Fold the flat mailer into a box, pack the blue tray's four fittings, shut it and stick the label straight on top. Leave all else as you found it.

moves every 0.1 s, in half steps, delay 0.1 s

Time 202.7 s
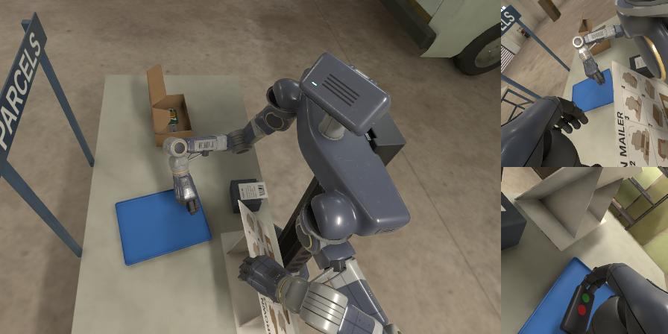C553 R483759394498600496541497409067t515506625i524587625m506587625r490542556l478541551e529736455 L540684301500600500565500424061t515491624i521415625m504415625r487415622l473413609e610684266

R479488600494536502500
R485486598496536501500
R488484599498536501500
R492484598498536501500
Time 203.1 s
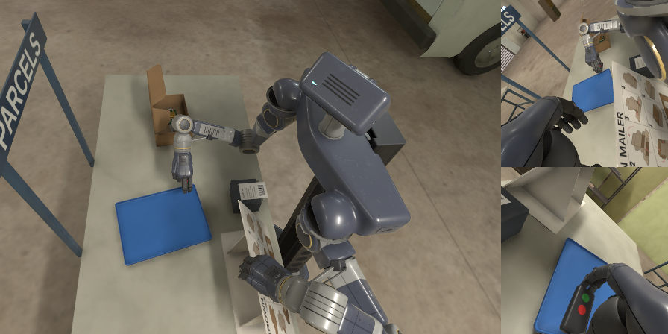C553 R477757416495600493514494401067t515506625i524587625m506587625r490542556l478541551e540739457 L540684301500600500565500424061t515491624i521415625m504415625r487415622l473413609e610684266

R497484598500538500500
R498484597500538500500e524500511
R500484595499536498500
R503484593501536497500
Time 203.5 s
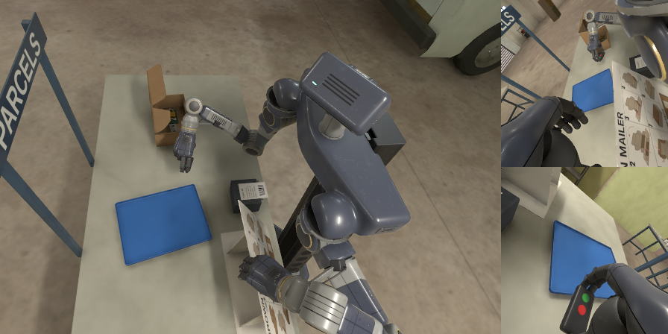C553 R476753437493600493486492401067t515506625i524587625m506587625r490542556l478541551e546740458 L540684301500600500565500424061t515491624i521415625m504415625r487415622l473413609e610684266

R505486592501538497500
R504486590502538499500
R502486587501536497500
R501486583501536497500
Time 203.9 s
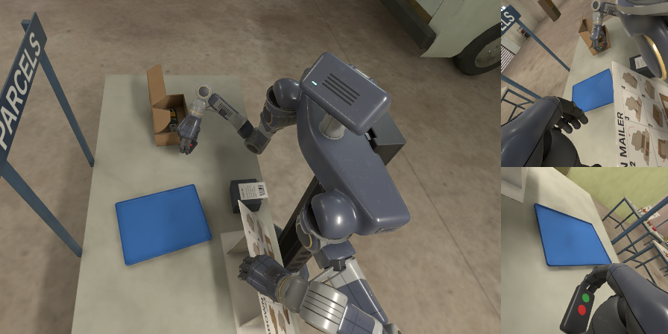C553 R477750457493600495459493409067t515506625i524587625m506587625r490542556l478541551e548739461 L540684301500600500565500424061t515491624i521415625m504415625r487415622l473413609e609684266

R499488579502536496500
R494492575502536496500
R489492571502538496500
R483494566502538496500e498490523
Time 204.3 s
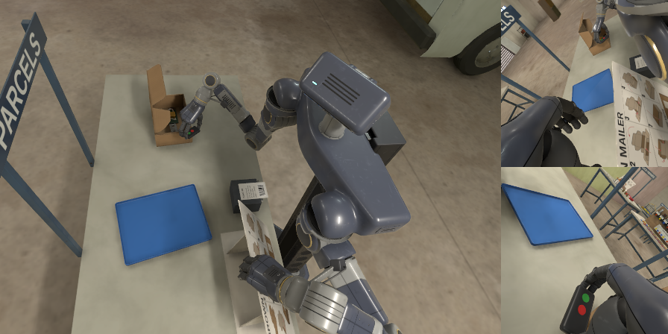C553 R476748474495600497435495424067t515506625i524587625m506587625r490542556l478541551e548737465 L540684301500600500565500424061t515491624i521415625m504415625r487415622l473413609e609684266

R477498560502536496500e496488524
R468502554501536497500
R456504546501536497500
R444508534501536497500
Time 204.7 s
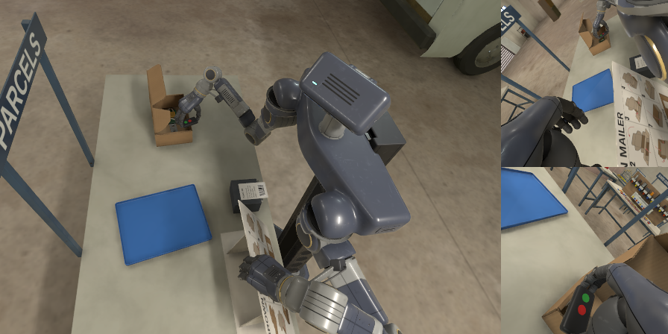C553 R471748488497600499417497445067t515506625i524587625m506587625r490542556l478541551e547735470 L540684301500600500565500424061t515491624i521415625m504415625r487415622l473413609e609684265

R435512525501536497500
R442512516501528497500
R455508508502520499500
R477504501
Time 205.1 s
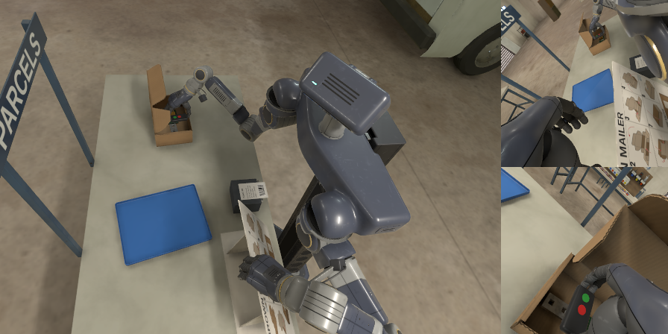C553 R458750494500600499405500467067t515506625i524587625m506587625r490542556l478541551e541732472 L540684301500600500565500424061t515491624i521415625m504415625r487415622l473413609e609684266

hold
R500500500
hold
hold
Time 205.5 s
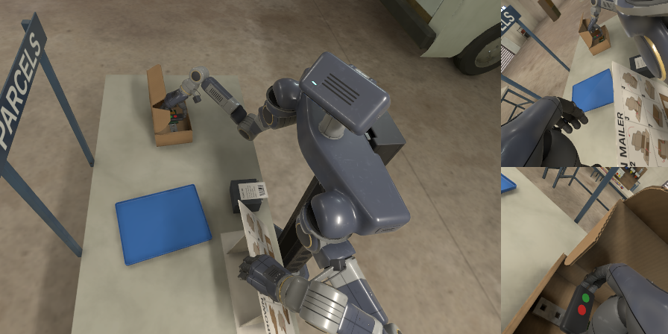C553 R455751495500600500404500472067t515506625i524587625m506587625r490542556l478541551e539732472 L540684301500600500565500424061t515491624i521415625m504415625r487415622l473413609e610684266

hold
hold
R503498498t500523498i498488500m500488498r499501500
hold
hold
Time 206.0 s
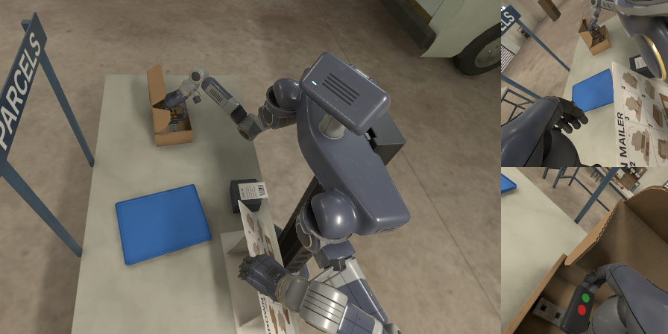C553 R455751494500600500404500471067t515506624i523587625m506587625r490542556l478541551e539732472 L540684301500600500565500424061t515491624i521415625m504415625r487415622l473413609e610684266

R503498501
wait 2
R494524499
R491550497
R492566495
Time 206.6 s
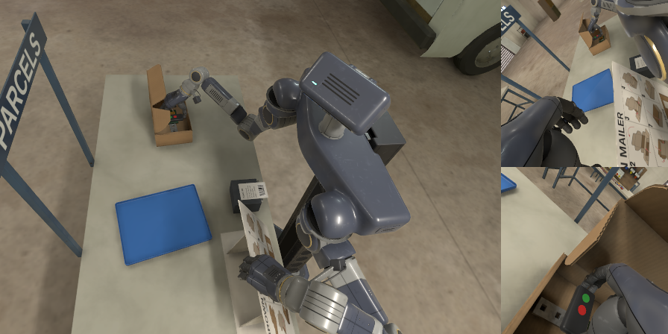C553 R454753494500600500404500471066t515506624i523587625m506587625r490543556l478541551e539732472 L540684301500600500565500424061t515491624i521415625m504415625r487415622l473413609e610684266

R496570498
R500560500
R503546501
R503528501
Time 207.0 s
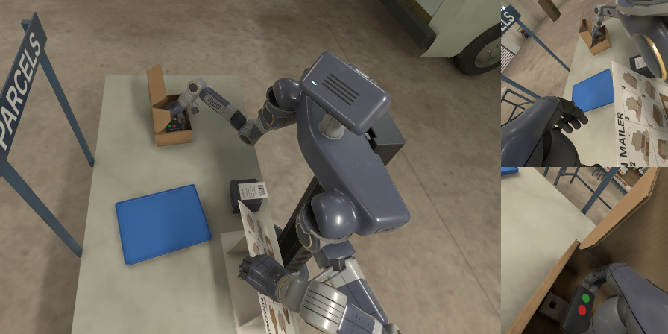C553 R453767494501600500404500471066t515506624i523587625m506587625r490543556l478541551e541735467 L540684301500600500565500424061t515491624i521415625m504415625r487415622l473413609e610684266

R502516499t500517499i500491500m500491499
R500508500t500506500i500497500m500497500
Rt500499500i500501500m500501500
Rt500498500i500502500m500502500
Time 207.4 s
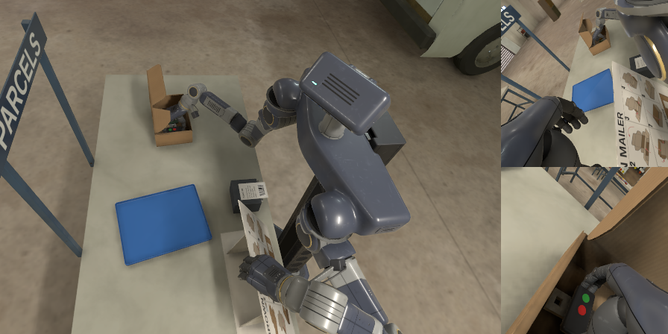C553 R453772494500600500404500471067t515505624i523587625m506587625r490543556l478541551e541736466 L540684301500600500565500424061t515491624i521415625m504415625r487415622l473413609e610684266

Rt500497500i500504500m500504500
Rt500497500i500504500m500504500
Rt500496500i500505500m500505500r500499502l500500503
Rr500498506l500499503
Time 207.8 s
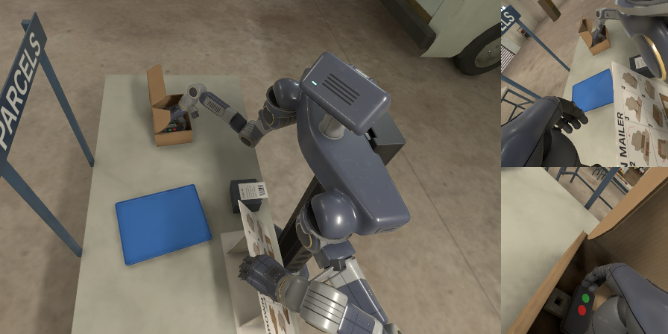C553 R453772494500600500404500471075t515501624i523592625m506592625r490543556l478541551e541736466 L540684301500600500565500424061t515491624i521415625m504415625r487415622l473413609e610684266

Rr500499504l501498506
hold
Rr500500502l500500503
Rl500500502
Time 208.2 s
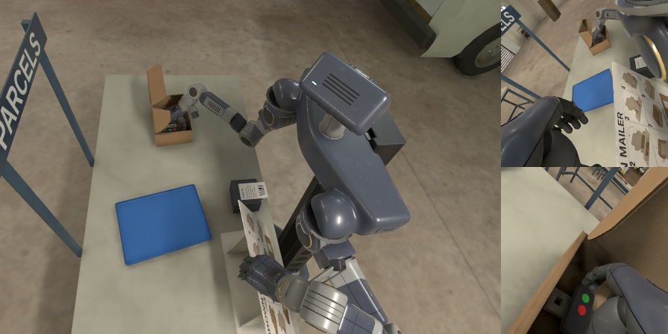C553 R453772494500600500404500471081t515499624i523594626m506594625r490541562l478540557e541736466 L540684301500600500565500424061t515491624i521415625m504415625r487415622l473413609e610684266

R503498501t500501500i501500500r500500502
R503496501r500500502
R503492501r500500502l501500501
R500482500r500500502
R500476500500502500500
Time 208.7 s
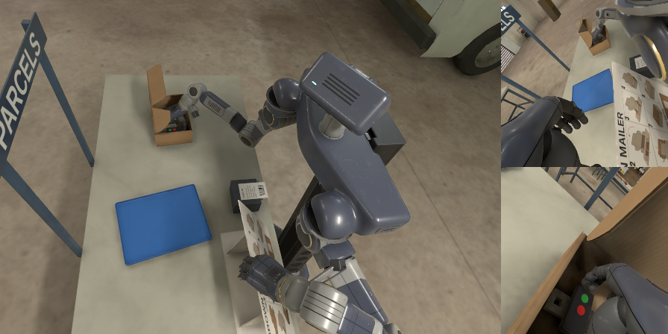C553 R453771494500600500404500471080t515500624i524594626m506594625r490541564l478539559e541736466 L540684301500600500565500424061t515491624i521415625m504415625r487415622l473413609e610684266

R503484501
R503494501r500499501e504498507
hold
hold
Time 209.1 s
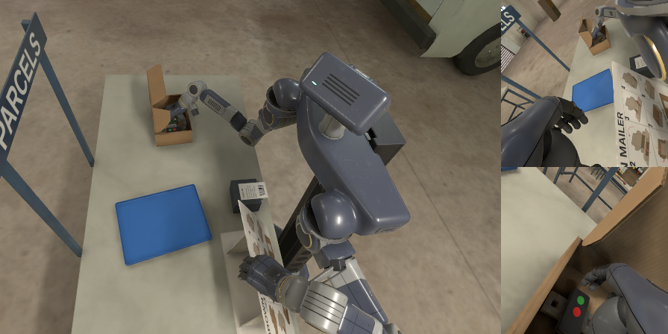C553 R453768494500600500404500472080t515500624i524594626m506594625r490541565l479540559e541735467 L540684301500600500565500424061t515491624i521415625m504415625r487415622l473413609e610684266

R506480501 L486508493504496499500t500504500i500496500m500496500r500496500l500496500
R508456502 L467516483509490496500t500510500i500490500m500490500r500490500l500491498
R518432502 L450524475516482495500
R532418498t500504500i500496500m500496500 L440530470520478494500m500494500e477516494
